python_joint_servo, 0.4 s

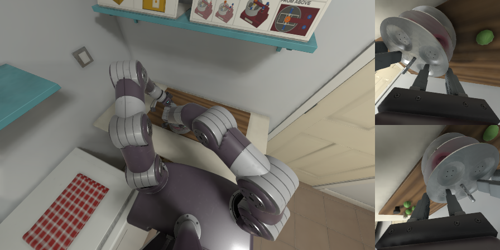R joints -58 27 40 67 -44 47 131, 412 155 145, 49 -17 -85, 62 76 20, 41. L joints 26 29 27 88 50 48 -100, 495 258 147, 26 -51 -82, 62 74 -26, 41. Torso joints 788. Base. Head 18 57. Camera 9 23 770, 51 16 -84, 30 -95 0
right.servo_j([-1.007, 0.476, 0.703, 1.165, -0.763, 0.822, 2.285])
right.gripper.move(0.041)
left.servo_j([0.448, 0.507, 0.470, 1.532, 0.878, 0.832, -1.740])
left.gripper.move(0.041)
torso.move(0.788)
base.move(0.000, 0.000, 0.000)
head.move(0.307, 1.000)

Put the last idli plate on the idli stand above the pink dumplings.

right.servo_j([-1.007, 0.439, 0.723, 1.191, -0.780, 0.803, 2.305])
right.gripper.move(0.039)
left.servo_j([0.456, 0.527, 0.455, 1.510, 0.858, 0.861, -1.719])
left.gripper.move(0.040)
